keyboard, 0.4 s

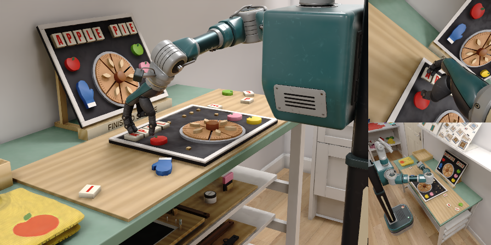R -125 426 1275, 6 100 -5, -81 8 58, 51, tips 15 14 124, 24 80 125, 6 80 125, -10 41 63, -22 39 58. Base. Camera 480, -1 30 95, 100 2 0

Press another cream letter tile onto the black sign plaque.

> d2 f17 s1 middle 0 -1 0 ring 0 -1 2
